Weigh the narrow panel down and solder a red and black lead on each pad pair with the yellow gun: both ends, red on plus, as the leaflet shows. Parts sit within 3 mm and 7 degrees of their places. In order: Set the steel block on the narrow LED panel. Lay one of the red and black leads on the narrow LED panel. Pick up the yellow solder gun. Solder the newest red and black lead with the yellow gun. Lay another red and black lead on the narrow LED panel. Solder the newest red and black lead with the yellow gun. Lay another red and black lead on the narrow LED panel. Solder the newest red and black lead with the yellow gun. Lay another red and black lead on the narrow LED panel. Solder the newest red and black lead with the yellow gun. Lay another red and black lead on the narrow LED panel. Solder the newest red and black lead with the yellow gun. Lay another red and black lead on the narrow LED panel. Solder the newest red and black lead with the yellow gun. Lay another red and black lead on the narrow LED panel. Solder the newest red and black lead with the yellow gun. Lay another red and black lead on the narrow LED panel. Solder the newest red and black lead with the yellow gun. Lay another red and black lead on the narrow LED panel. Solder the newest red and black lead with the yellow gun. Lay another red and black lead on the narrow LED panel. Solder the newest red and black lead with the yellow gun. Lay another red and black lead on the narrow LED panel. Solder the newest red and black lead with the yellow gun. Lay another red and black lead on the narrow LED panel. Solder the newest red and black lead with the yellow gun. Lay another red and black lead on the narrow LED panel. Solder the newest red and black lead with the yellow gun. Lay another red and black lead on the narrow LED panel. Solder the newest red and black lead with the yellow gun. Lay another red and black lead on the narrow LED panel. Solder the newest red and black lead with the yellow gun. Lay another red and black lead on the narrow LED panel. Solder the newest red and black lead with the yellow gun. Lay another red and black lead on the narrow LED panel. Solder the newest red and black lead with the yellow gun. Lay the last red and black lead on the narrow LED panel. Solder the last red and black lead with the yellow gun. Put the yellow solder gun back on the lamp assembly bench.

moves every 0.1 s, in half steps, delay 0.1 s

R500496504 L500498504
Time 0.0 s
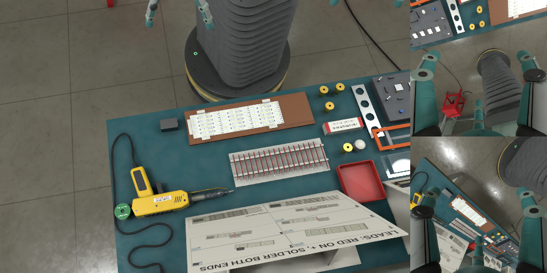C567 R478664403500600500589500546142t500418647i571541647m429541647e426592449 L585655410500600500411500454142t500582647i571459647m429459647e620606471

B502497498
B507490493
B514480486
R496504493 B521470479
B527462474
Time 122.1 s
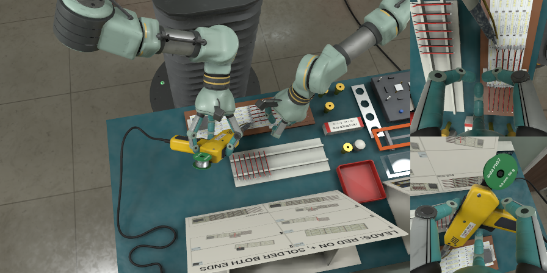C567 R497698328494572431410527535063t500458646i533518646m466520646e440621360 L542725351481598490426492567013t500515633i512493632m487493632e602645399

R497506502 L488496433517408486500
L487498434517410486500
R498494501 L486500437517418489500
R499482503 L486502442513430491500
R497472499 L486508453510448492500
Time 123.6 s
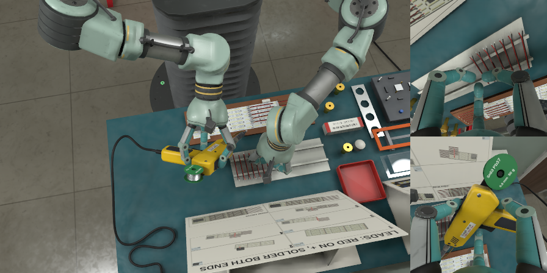C567 R493693319494572431410527535063t500458646i533518646m466520646e433620361 L537729329500600500402500481013t500515633i512493632m487493632e577648384

L502516503500502500500
L502522503
L499518503
L499510503
L499506503
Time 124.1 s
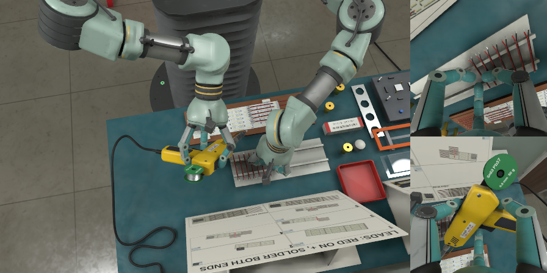C567 R493694319494572431410527535063t500458646i533518646m466520646e433620361 L537733329500600500402500482013t500515633i512493632m487493632e576651384

L502504503
L505502504
L507502505
L506504503t500496500i497502500m503502500
Li496502500m504502500
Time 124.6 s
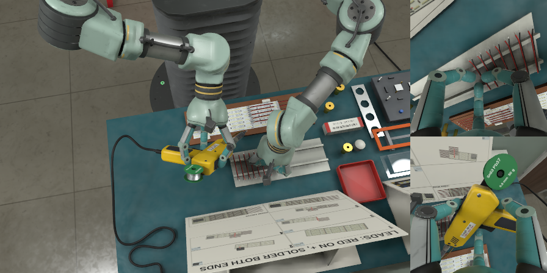C567 R493693319494572431410527535063t500458646i533518646m466520646e433620361 L538734329500600500402500482012t500513632i512493632m487493632e577651384

Lt500496500i496502500m504502500
L502500503t500496501i496502500m504502500
Lt500501501i496502500m504502500
Li496503500m504503500
Li496503500m504503500
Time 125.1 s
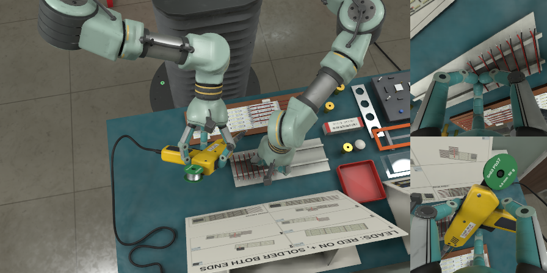C567 R493693319494572431410527535063t500458646i533518646m466520646e433620361 L538734329500600500402500482002t500511632i507495633m493495633e577651384

Lt500499500i499501499m501501499
Lt500496498i497502496m504502496
Li496502496
hold
L500494504500502500500m504503497
L500488504500508500500
L499474507500524500500
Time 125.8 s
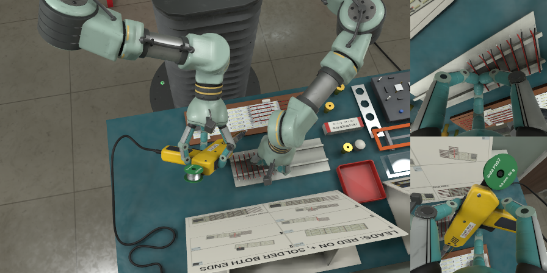C567 R493694319494572431410527535063t500458646i533518646m466520646e433620361 L538733330500600500401500484001t500510632i506496632m493496632e577651384

L499462514500544500500
L498460533500568500500
L499466551500586500500
L497476565500600500500
L497486573500604500500
